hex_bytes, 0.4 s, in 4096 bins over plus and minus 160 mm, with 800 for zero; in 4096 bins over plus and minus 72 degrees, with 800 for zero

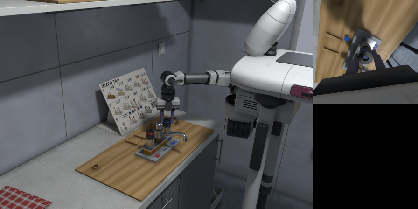R 69 667 1378, 0 100 0, 99 0 11, 39. Base. Camera 801, 1 39 92, 100 -3 0

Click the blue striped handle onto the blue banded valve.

8008008008008008008F1800800800
